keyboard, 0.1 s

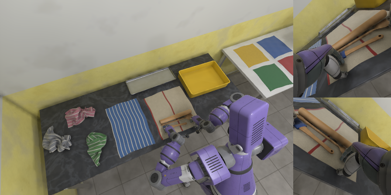R 396 1293 464, 0 100 0, -36 0 93, 32, tips 16 23 124, 21 70 125, 4 70 125, -12 71 122. L 193 1293 382, 0 100 0, 38 0 -92, 29, tips 15 -24 124, 21 -68 125, 4 -69 125, -12 -69 122. Base. Camera 1308, 0 87 49, 100 0 0

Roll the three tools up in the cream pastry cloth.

R> thumb 0 1 0 index 0 -1 -1 middle 0 -1 -1 ring 0 -2 0 L> x1 thumb 0 -2 0 index 0 1 0 middle 0 1 0 ring 0 1 0
